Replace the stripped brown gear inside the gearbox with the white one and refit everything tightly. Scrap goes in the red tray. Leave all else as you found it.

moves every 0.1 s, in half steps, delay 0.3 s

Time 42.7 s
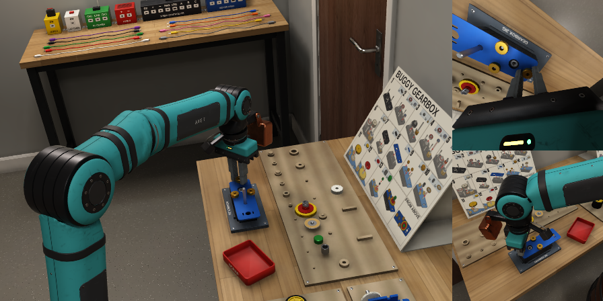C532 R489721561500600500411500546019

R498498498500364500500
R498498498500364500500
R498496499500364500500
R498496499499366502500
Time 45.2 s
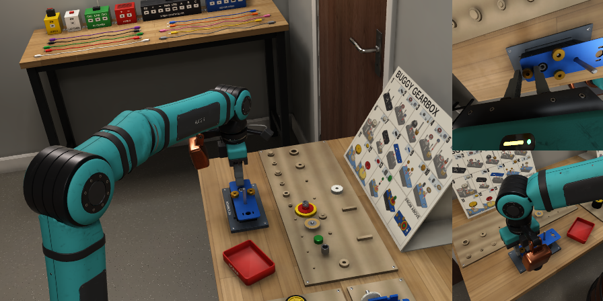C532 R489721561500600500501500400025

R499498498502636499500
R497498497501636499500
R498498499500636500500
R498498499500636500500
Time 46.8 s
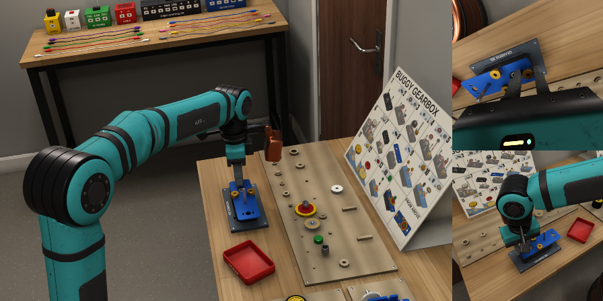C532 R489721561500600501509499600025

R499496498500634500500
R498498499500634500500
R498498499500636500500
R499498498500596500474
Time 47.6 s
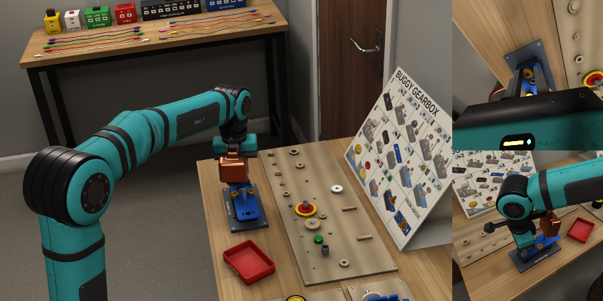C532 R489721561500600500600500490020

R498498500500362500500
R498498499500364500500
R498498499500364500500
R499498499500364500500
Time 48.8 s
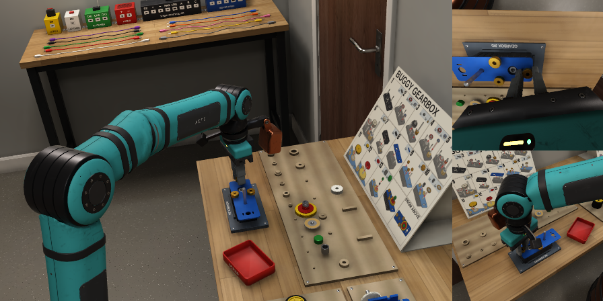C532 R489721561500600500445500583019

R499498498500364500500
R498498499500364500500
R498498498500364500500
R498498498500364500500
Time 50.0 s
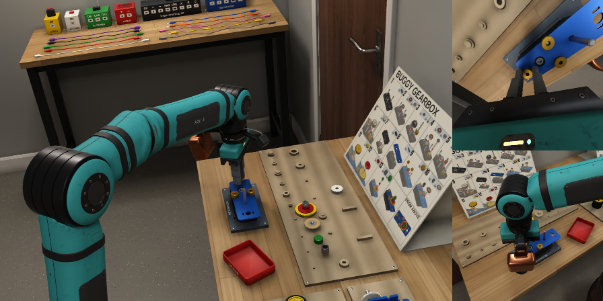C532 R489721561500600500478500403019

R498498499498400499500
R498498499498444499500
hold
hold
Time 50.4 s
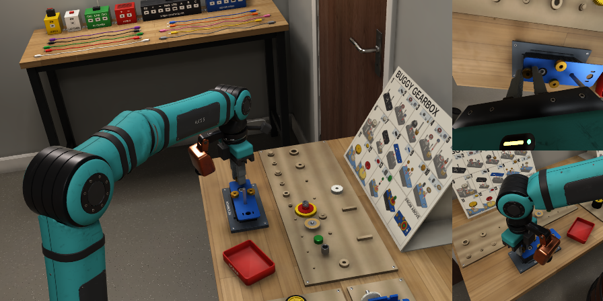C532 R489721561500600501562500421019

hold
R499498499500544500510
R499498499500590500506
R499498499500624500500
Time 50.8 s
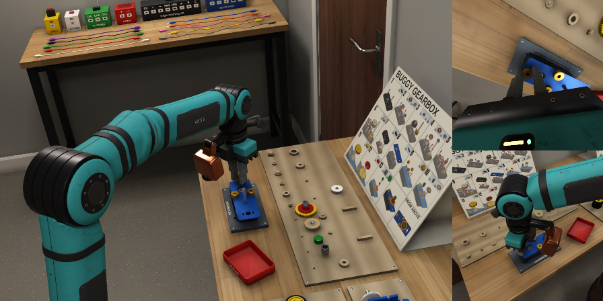C532 R489721561500600500573500432019

R498498499500634500500
R499496497502636501500
R498496498502636500500
R498496498502636500500
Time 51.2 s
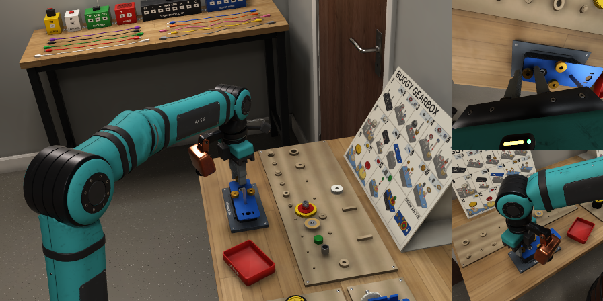C532 R489721561500600500540500408025

R500498498500636500500
R499498498500636500500
R499498498500636500500
R499498499500636500500
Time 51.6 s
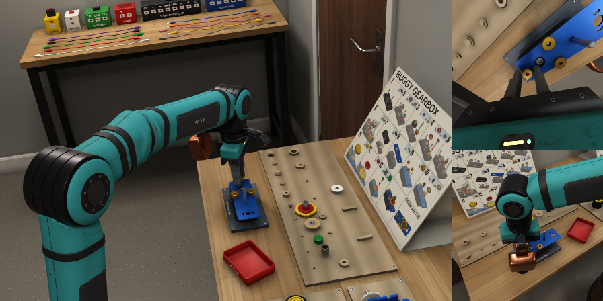C532 R489721561500600500461500408025

R498498499500636500500
R498498499501636498500
R498496498500638498500
R498496498500638500500
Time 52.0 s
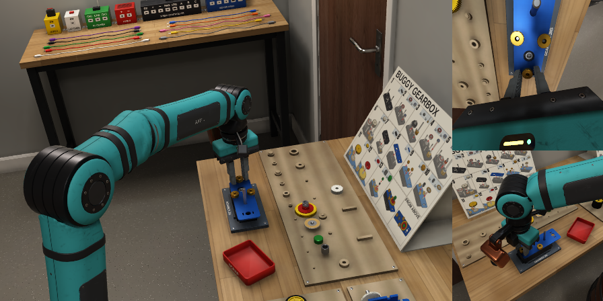C532 R489721561500600500406500465025

R499498498500636500500
R500498500500636500500
R499498498502636499500
R498498499501636498500
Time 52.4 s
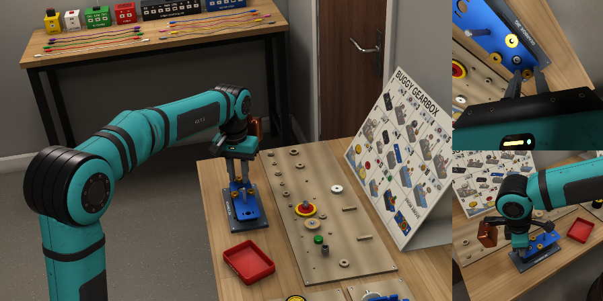C532 R489721561500600500416500554025

R498498499500622500474
R498498499500546500500
R498498500500458500500
R498498498500394498500
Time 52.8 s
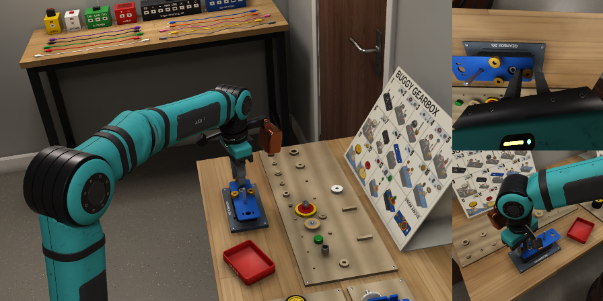C532 R489721561500600501481499598025

R498498498500370500500
R498498499500364500500
R498498499500364500500
R498498499500364500500
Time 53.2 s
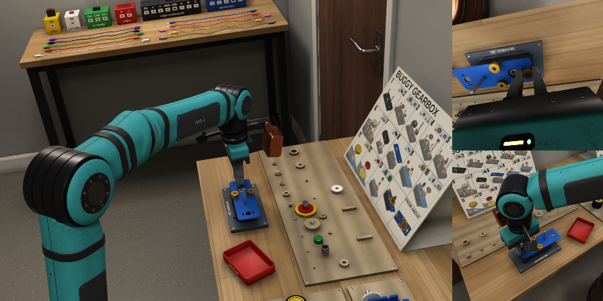C532 R489721561500600500461500592019

R499498498500364500500
R499498498500364500500
R498498500500364500500
R498498500500364500500
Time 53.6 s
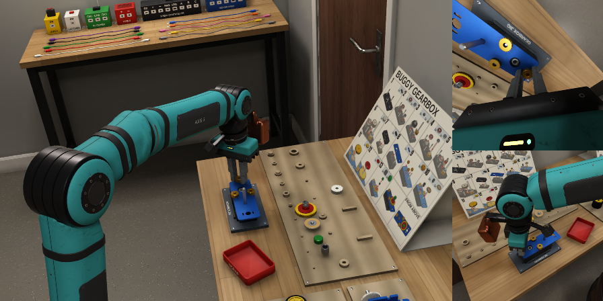C532 R489721561500600500410500544019

R498498500500364500500
R498498499500364500500
R498498499500364500500
R499498499500364500500
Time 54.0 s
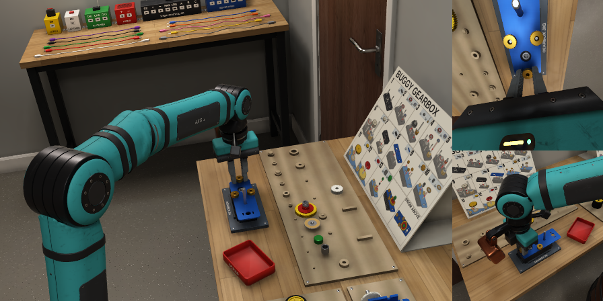C532 R490721561500600500406500465019

R497498499500364500500
R497498499500362500500
R498498498500362500500
R498498498500364500500
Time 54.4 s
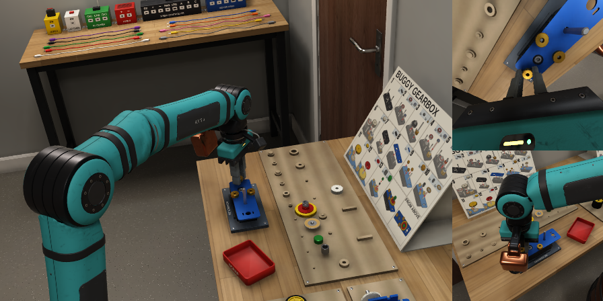C532 R490721561500600500471500404019

R498496498500372500500
R498494499500410500500
R498492499500452500500
R499492499
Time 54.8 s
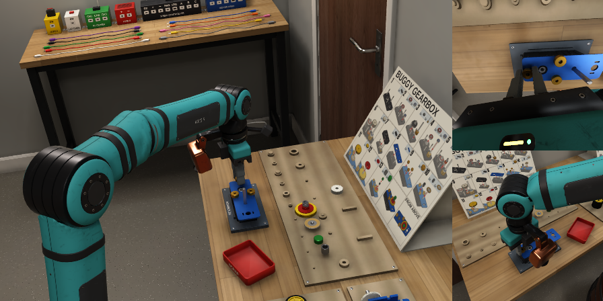C532 R489721561500600501550500413019

hold
hold
hold
R503484500500520500500
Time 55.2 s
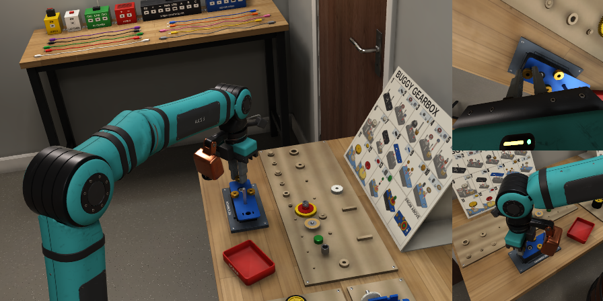C532 R489720561500600501573500432019

R508474503500542500500
R528466512500572500500
R550470523500596500500
R568484529500614500500
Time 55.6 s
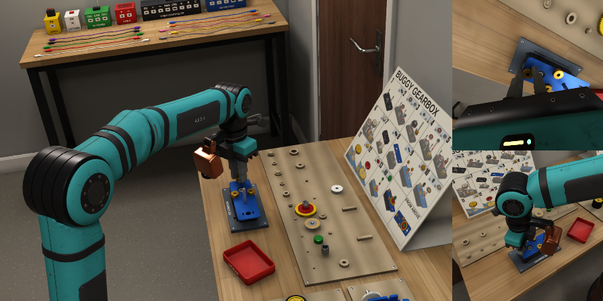C532 R490719561500600500569500428019

R577498534500624500500
R580510534500628500500
R579518534500630500500
R577526533500630498500
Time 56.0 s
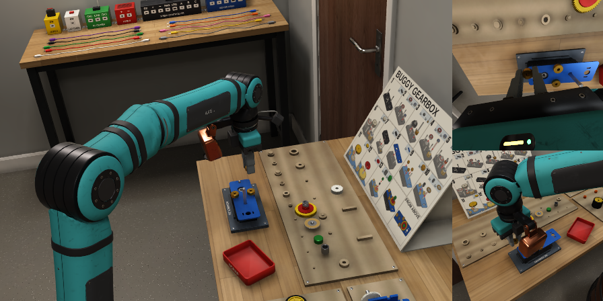C532 R498715565500600500519500402019

R574532532501630498500
R573538531501630497500
R567544528502626499500
R552548522501604498500
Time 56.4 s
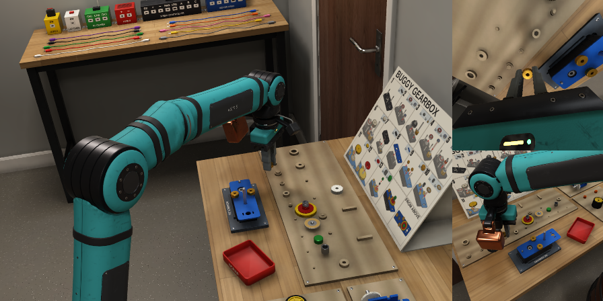C532 R512719571500600499445499417019

R535552515501578498500
R517540506501546498500
R505528503
hold
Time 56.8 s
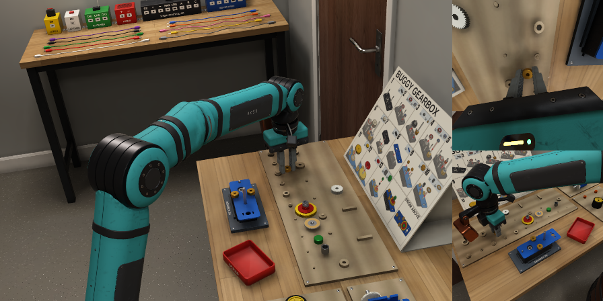C532 R524728576500600500403500476019

R496504499500502500500
hold
R498498498
hold
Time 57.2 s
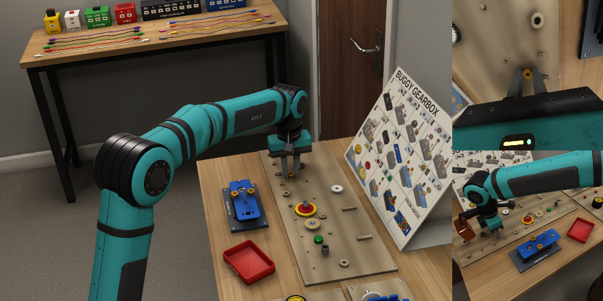C532 R525732577500600500401500486019

hold
R498498500500500500510
R498498500500500500507
hold
hold
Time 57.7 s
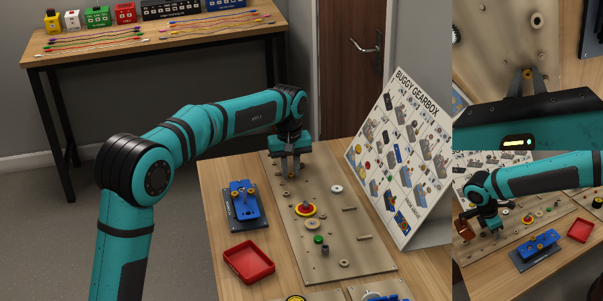C532 R525732577500600500401500486022

R496488497500502500500
R494474497500504500500
R485458490500530500500
R473446478500570500500
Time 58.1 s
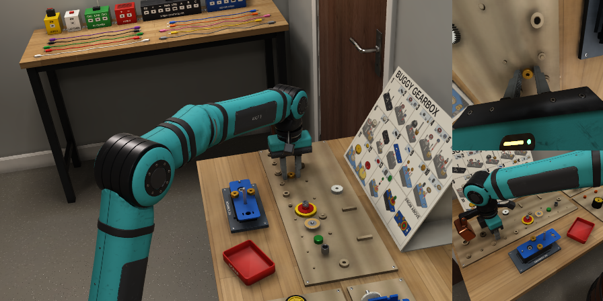C532 R525732577500600500401500486026

R457442464500606498500
R445446455500626498500
R437454449500632500500
R436460449500634500500
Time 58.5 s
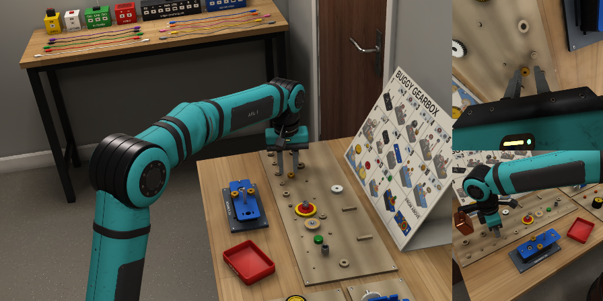C532 R522726575500600500401500511026

R436462447500632500500
R435462447500632500500
R434464447500632500500
R433466447500634500500
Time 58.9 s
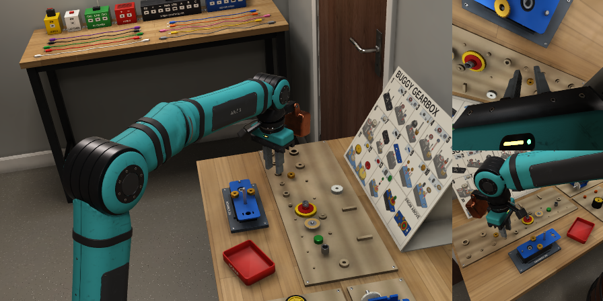C532 R512718566500600500437500578026

R433468447500634500500
R433468445500634500500
R435470447500630500500
R438472449498622501500
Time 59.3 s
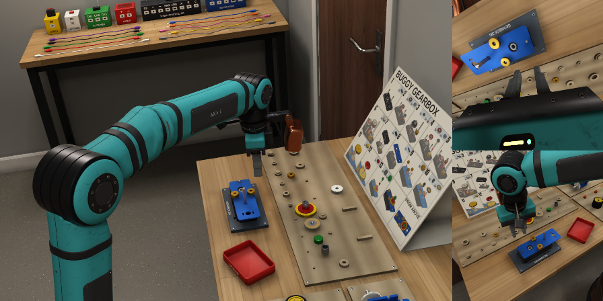C532 R501713557500600500511500599026

R447488459498612501500
R463512469499602501500
R478538482500600500500
R489560490500606500500
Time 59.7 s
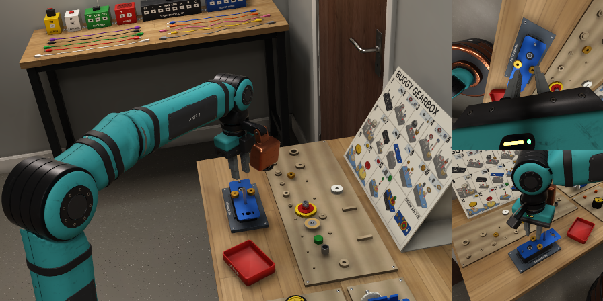C532 R489708548501600500582499558026

R495566496500604500500
R498560498500590502500
R500540498500564502500
R500520498500536500500
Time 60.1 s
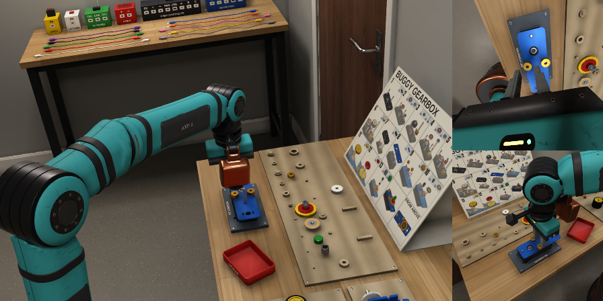C532 R486715545501600500600499507026

hold
hold
hold
hold
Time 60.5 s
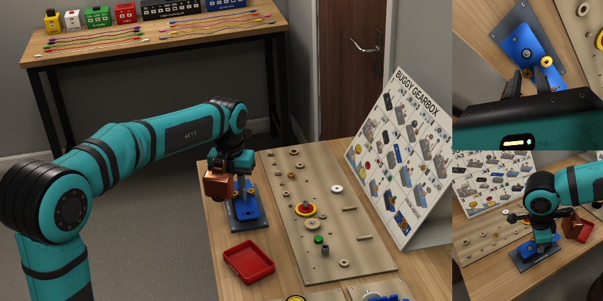C532 R487722545500600500596500471026

R498498499500500500473
R498498499501492502500
R499498498501454502500
R499498498500410500500
R500498498502380500500
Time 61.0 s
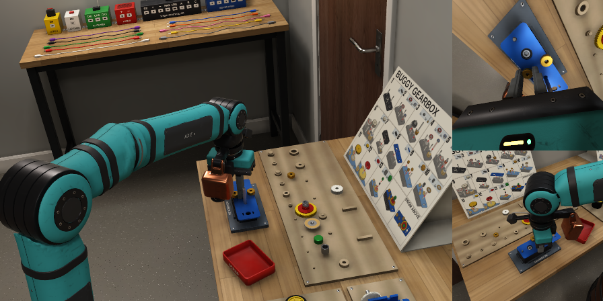C532 R486722545500600500596500471019

R498498500502368500500
R498498500500364500500
R498498499501364498500
R498498499501364498500
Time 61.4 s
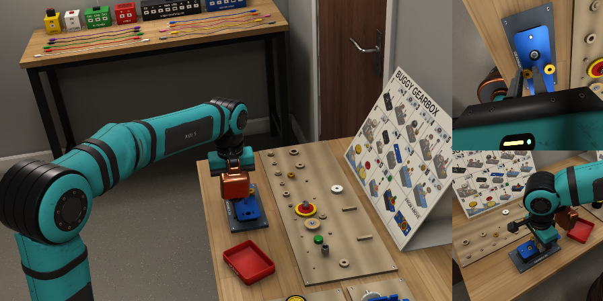C532 R486722545499600500595500531020

R499498499501364499500
R499498498502364499500
R499498498502364499500
R498498499502364500500
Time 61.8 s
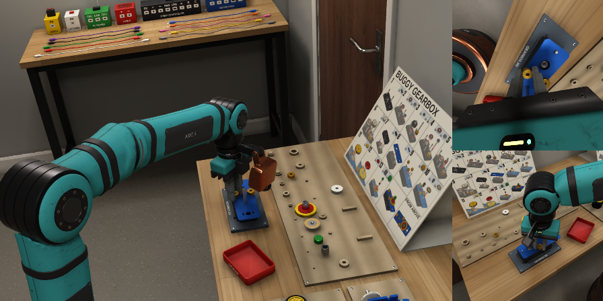C532 R486722545500600500552500586019

R498498498500364500500
R498498500500366500500
R498498499500366500500
R498498499500364500500
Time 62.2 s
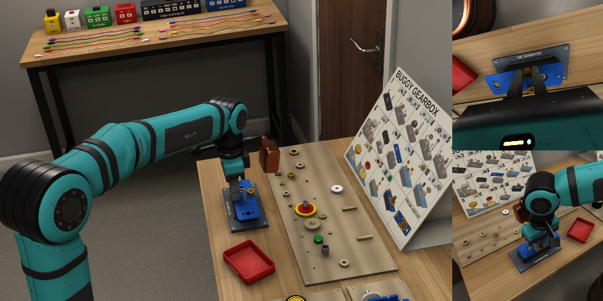C532 R486722545500600500473500596019

R499498499500364500500
R499498498500364500500
R499498498500364500500
R498498498500364500500
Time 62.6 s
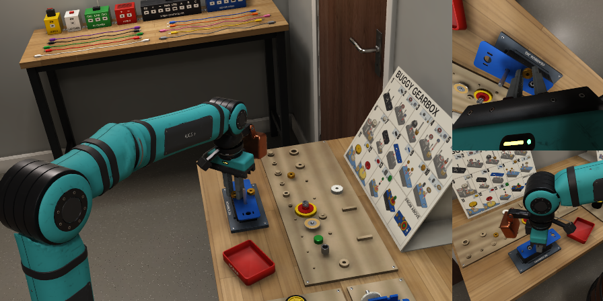C532 R486722545500600500408500538019

R498498498500364500500
R498498498500364500500
R498498499500364500500
R498498499500364500500
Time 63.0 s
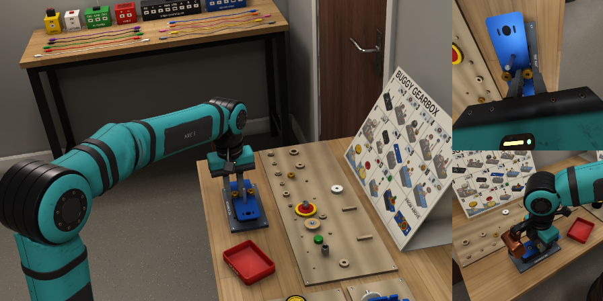C532 R486722545500600500405500469019

R499498499500366500500
R499498498500366500500
R499498498500364500500
R500498498500364500500
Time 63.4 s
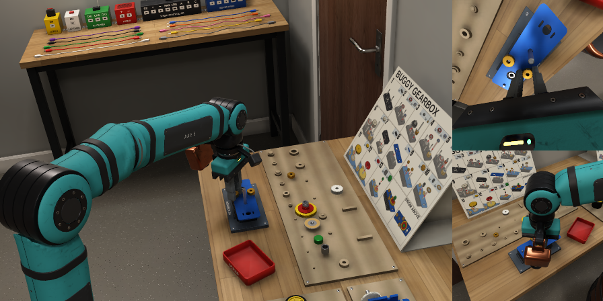C532 R486722545500600500458500409019

R498498498500364500500
R498498499500384500500
R498498499500428500500
R498498499500468500500
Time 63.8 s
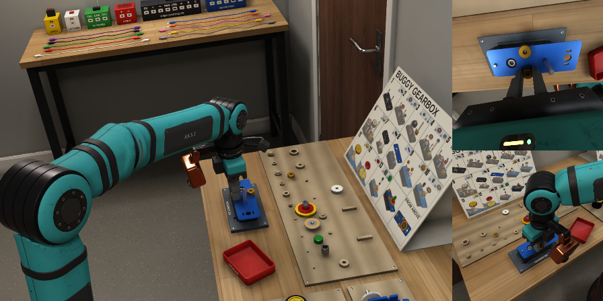C532 R486722545500600500545500411019

hold
hold
hold
R499498499500544500510
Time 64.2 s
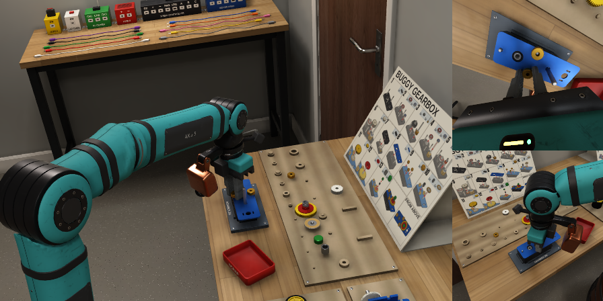C532 R486722545500600500571500429019

R499498499500590500506
R499498499500624500500
R498498499500634500500
R499496497500636500500
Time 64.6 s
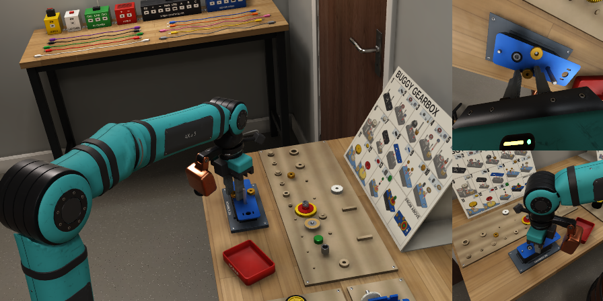C532 R486722545500600500555500416026

R498496498500636500500
R500496498500636500500
R500498498500634500500
R499498498500634500500
